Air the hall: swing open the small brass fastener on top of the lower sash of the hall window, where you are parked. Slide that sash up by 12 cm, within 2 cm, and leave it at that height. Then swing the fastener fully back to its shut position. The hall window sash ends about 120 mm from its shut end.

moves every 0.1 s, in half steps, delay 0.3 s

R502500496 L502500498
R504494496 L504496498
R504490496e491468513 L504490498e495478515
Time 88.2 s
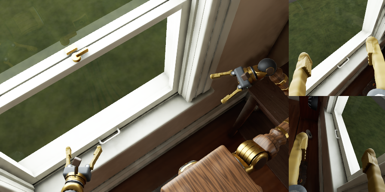C566 R565826402410534472468493594100e668851381 L437803334507542591599488498100e433835230

R504480496e491458511 L502480496e495470515
R502470496e491448511 L502470496e495460515
R502460496e491438511 L502460496e495450515
R502450496e491430513 L504452496e495442515
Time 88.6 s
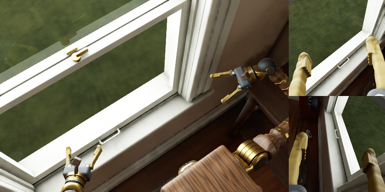C566 R565825402410534472468493594100e668851381 L437802335507542591599488498100e433835230

R504442496e489422513 L504442498e496432517
R504434496e489416513 L504434498e496426519
R504434496e489416513 L504434498e496426519
R502440496e489420513 L502440496e496432519
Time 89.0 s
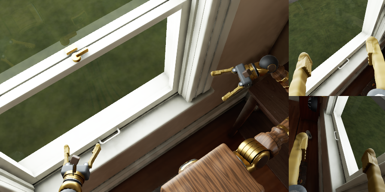C566 R565818402410534472468493594100e668845381 L437795334507542591599488498100e433829230

R502448496e489426513 L502448496e496438517
R502452496e491430513 L504450496e496442517
R503452494e491430513 L504452498e496442517
R503452494e491430513 L504452498e496440517
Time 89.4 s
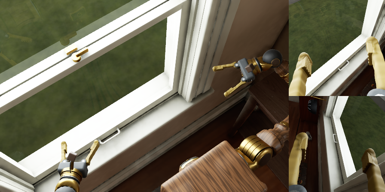C566 R565808402410534472468493594100e668835381 L437785334507542591599488498100e433819231

R504452496e489430513 L504452498e496440517
R502454496e489432513 L504454496e495442515
R502452496e489430513 L504454496e496442517
R504450496e489428513 L504452496e496442517
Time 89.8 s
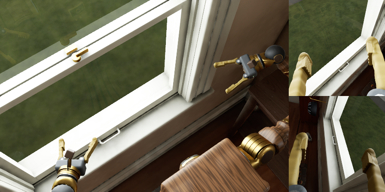C566 R565800402410534472468493594100e668827381 L437777335507542591599488498100e433811231

R504448496e489428513 L502450496e494440517
R504450496e489428515 L502448496e496438517
R502448496e488428515 L502448498e496438517
R502452496e489430515 L504452498e496440517
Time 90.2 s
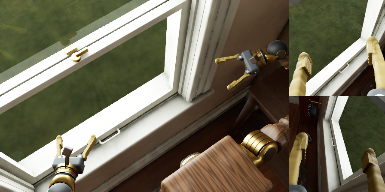C566 R565792402410534472468493594100e668819381 L437769334507542591599488498100e433803231

R503452494e489430515 L504452498e494440517
R503452494e489428513 L504452496e494440517
R504446496e489424513 L504448496e496436517
R504448496e489424513 L504448496e496436517
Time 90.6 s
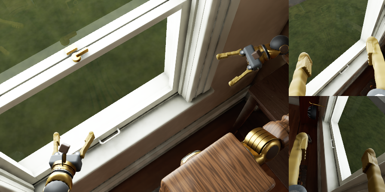C566 R565784402410534472468493594100e668811381 L437761335507542591599488498100e433795231

R504446496e488424515 L504446496e496434517
R503448494e488426515 L504448498e496436519
R502450496e488428515 L504452498e494440517
R502452496e489428515 L504452496e494440519
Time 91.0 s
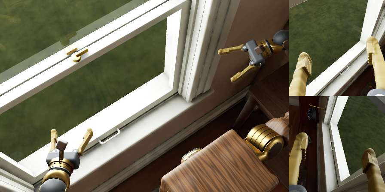C566 R565776402410534472468493594100e668803381 L437753334507542591599488498100e433787231

R502452496e489426515 L504452496e494440517
R503448494e489424513 L504448496e496436517
R503448494e489422513 L504448496e496436517
R503448494e489422513 L504448496e496436519
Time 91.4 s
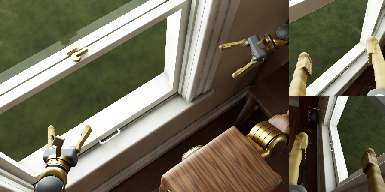C566 R565768402410534472468493594100e668795381 L437744335507542591599488498100e433779231

R503450494e489424513 L504450496e494438519
R504450496e489424515 L504452498e494438517
R504454496e489426513 L502456498e493440515
R504462496e491432513 L502462496e495444513
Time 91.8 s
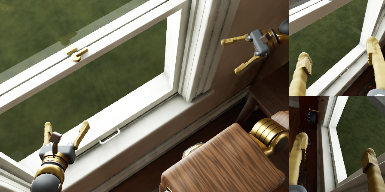C566 R565759402410534472468493594100e668787381 L437736334507542591599488498100e433770231

R503472494e491442513 L504470496
R503482494
hold
hold
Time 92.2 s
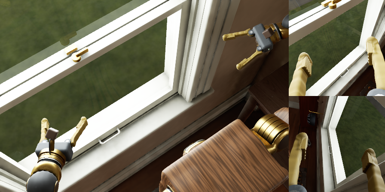C566 R565752402410534472468493594100e669779381 L436729335507542591599488498100e433763230

L504494496
hold
hold
hold
R479496490499494508460 L499524512499496508460
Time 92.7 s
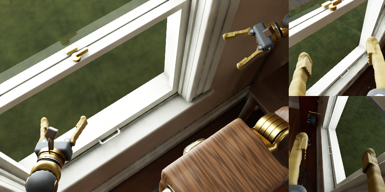C566 R565751402410534472468493594100e669778381 L437728335507542591599488498100e433761230

R452494487498490516460 L497554530496490519460
R421494478493486527460 L494590543493486529460
R403494474489486533460 L495612547492486537460
R393492473484490536471 L496626543490488541470
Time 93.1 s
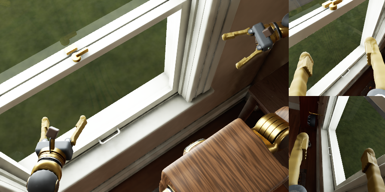C566 R563751401410532471467492594091e668777381 L436730336505542590600490499088e433761230

R393492475480496536500 L500630540488490541500
R398492482477504532500 L502632536486494540500
R402494490477510527500 L504634536484498538500
R407498493476516519500e420462564 L505636534484502536500
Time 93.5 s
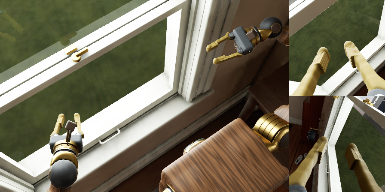C566 R546750398409513462460492591034e665770385 L435750344487546588599512508029e433764230

R407498495475518513500e414474567 L507636531483504532500
R405498496472520505500 L509636529483506528500
R401498494472522501500 L509638527483508526500
R396496491473524493500 L509638527484510524500
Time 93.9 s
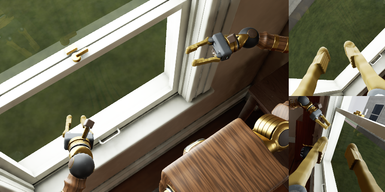C566 R529749396406494466466499594034e657762392 L435773351475550583594535507029e432766231

R392490485474524487500 L509640525484512522500
R387478477480524478500 L510640523486512520500e471500589
R385464472483526474500 L510640521486510518500
R386446467491528469500 L510642519488510515500
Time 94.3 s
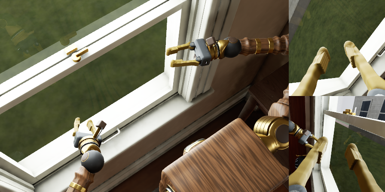C566 R511749396403491479478514597034e645759401 L436797357471554579587549499029e429766237

R392434467499530466500 L508642519488508515500
R404426470506532465500 L510644517490508517500
R417424472511532467500e385316383 L512642515490508519500
R429420477513532469500e392342366 L514642515490508519500
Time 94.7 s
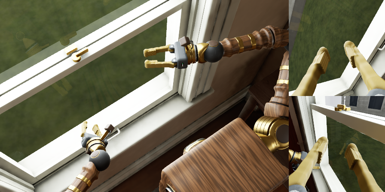C566 R491743392400506494495525597034e626748406 L437821362470557576581557489029e425768248

R436416484515532468500e391386380 L516642514492508521500
R440420488517530468500e385434415 L518642514492508523500
R442434488514524464500e375474453 L520642514492508523500
R448456487510516461500 L522642514493510525500
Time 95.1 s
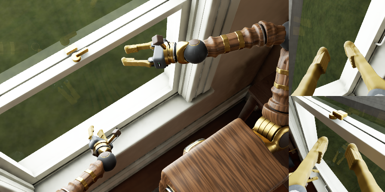C566 R476731389404525512517518597034e609717389 L439846365468559574574564482029e423775263

R455476489506508461500 L522640514495510529500
R469492487503502470500 L526640513495510531500
R481498490500500478500 L527638511495510533500
R493500493 L529636511494508535500
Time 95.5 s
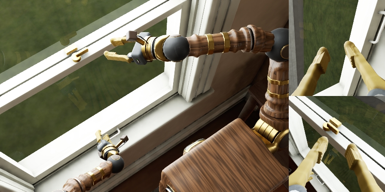C566 R466721389414544527532504594034e594706375 L442870368464557574564573475029e425788279

L529634509492508537500
L529630505490508537500
R502498496500500500500 L524620500490508535500
L518592496489506527500
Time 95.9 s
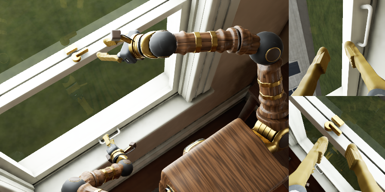C566 R462721388421554528533500594034e583707373 L447894370458552574547582469029e433805292

L511564493490502519500
L506534495
hold
hold
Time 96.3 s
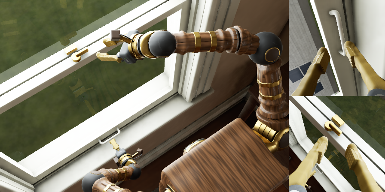C566 R462721388421555528533500594034e582707373 L451914370452548574530588462029e447822301

hold
hold
hold
R506498495
R507496493 L502496496e506506501
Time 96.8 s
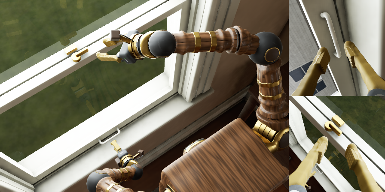C566 R462721388421555528533500594034e582707373 L451917370451548572527588460029e451825302

R507496491
hold
hold
hold
R480514504500492500500
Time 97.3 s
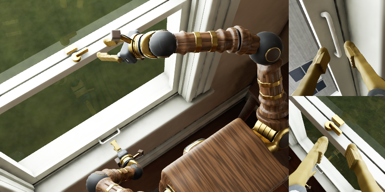C566 R463721387421555528533500594034e583707372 L451917370451548572527588460029e450825301

R455530515500484500500
R434546523500478500500
R428552525500478500500
R438548518500484502500
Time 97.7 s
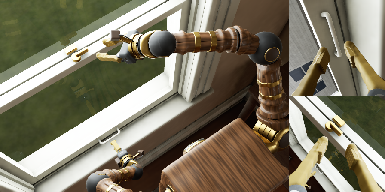C566 R461722388420555526531500595034e582708373 L451917370451548572527588460029e450825301

R453536509
R473522487500502502500
R487512469502510502500
R493506448502516500500
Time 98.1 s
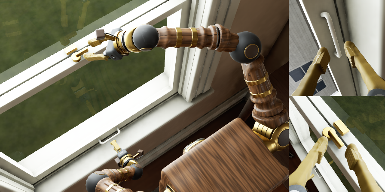C566 R449730393418555516520500598034e572716379 L451917370451549572527587460029e450825301

R491502437500522500500
R485500435500526500500
R484498445500528502500
R484498461500526502500
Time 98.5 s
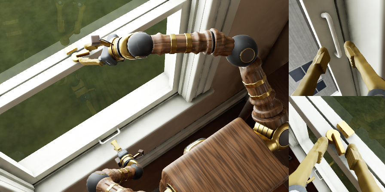C566 R446732389419555521526500597034e568716376 L451917370451548572527587460029e450825301

R483498472500520502500
R488498481
hold
hold
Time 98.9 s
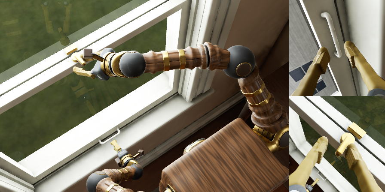C566 R443733382423554534540500591034e563712364 L451917370451548572527588460029e450825301

hold
hold
R514496484 L491508513
R532492479502500504500 L481518532500502500500
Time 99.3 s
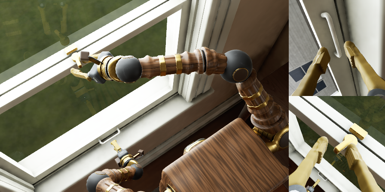C566 R442732381425554537544500590034e561712361 L451917370451548572527588460029e450825301

R555484472507500511500 L476522543
R572474475510500519503e560468498 L478520540
R568474477510500519500 L483516534
R552478481507500513500 L485512528
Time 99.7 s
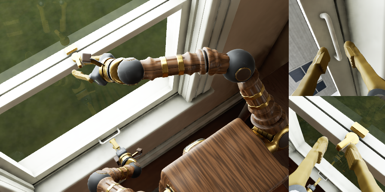C566 R444732379424553537544500590034e563710360 L449919373451548573527588460029e452826302

R529488487503500508500 L488510519
R513494493 L489506513
L497502506
hold
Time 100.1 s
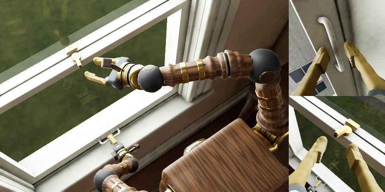C566 R454728376419543540544500590037e576702355 L446923380451548573527588460029e456829305

hold
L502496496500500500471
hold
hold
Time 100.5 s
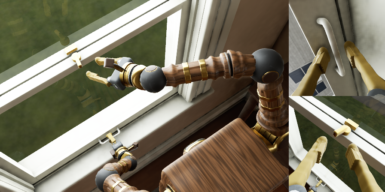C566 R455728376419542540544500590037e578701355 L445924381451548573527588460029e458829306

hold
hold
hold
R504496496 L505494493
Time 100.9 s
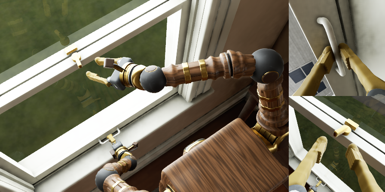C566 R455728376419542540544500590037e578701355 L444923382451548573527587460008e458829306

R505480493 L509478489
R507462489 L509460489
R507440489 L509432489
R509424489 L509412489
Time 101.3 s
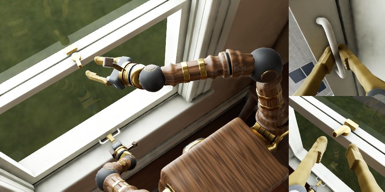C566 R454728376419543540544500590037e578701355 L444924382451549572527587460002e459830307

R511412489 L509402489
R511406489 L509398489
R509408489 L509398489
R509414487 L509402489
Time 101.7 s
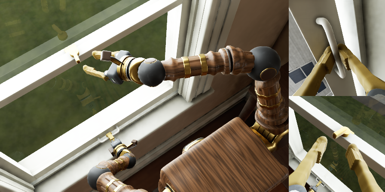C566 R454718377419543540544500590037e578702356 L444915382451549572528587459002e452824306

R509428487 L509418489
R511444487 L509436489
R511468489 L509458491
R509484491
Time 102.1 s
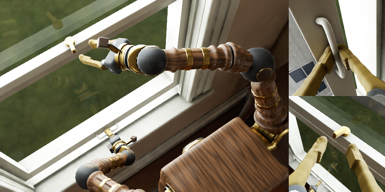C566 R454703376419543540544500590037e574703356 L444900382451549572528587459002e443813306

hold
hold
hold
hold
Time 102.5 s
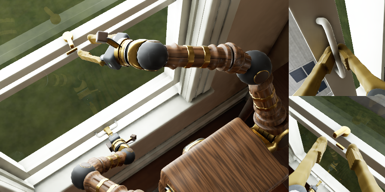C566 R454698376419543540544500590037e572704355 L444895382451549572528587459002e440808305

hold
R511498489
R513496487
hold
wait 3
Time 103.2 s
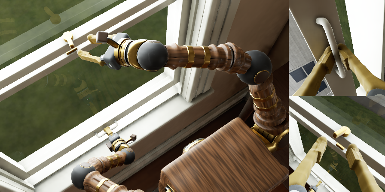C566 R454698376419543540544500590037e572704355 L444895382451549572528587459002e440808305

L509486491502502502526
hold
hold
hold
hold
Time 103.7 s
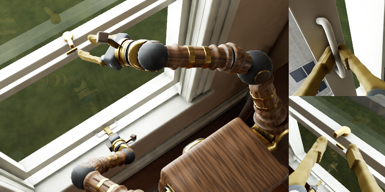C566 R455698376419543540544500590037e572704354 L444895382451549572528587460003e440808305

hold
R492506501 L509492487
R475514509 L521480470
R456522519 L531468451500500500540
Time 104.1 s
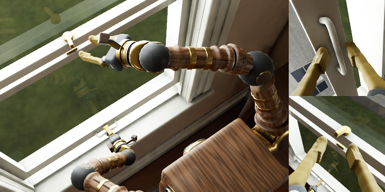C566 R455697375419542540544500590037e572704354 L444893382451548573527588460032e440807305

R446526524 L542458435500500500540e484488480
R452522525502498500500 L543458433500500500540e484490478
R468514525 L540460440500500502540
R493508525502494502495 L530472457500500502531
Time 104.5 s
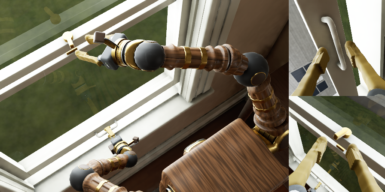C566 R451699377419543540544500590037e568706355 L447891378451548573527588460034e438806303

R515504527500488502500 L517484474
R530502533500480502494
R537500544500474500500
R533500551500472500500
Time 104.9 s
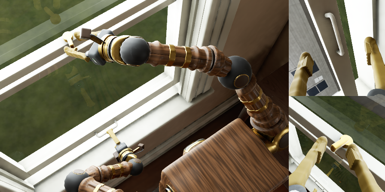C566 R444702382418543539543499590034e560711356 L453884368451548573527587460100e435805298

R521502550500472500500
R514502539500478500500
R507502527500484500500
R506502517
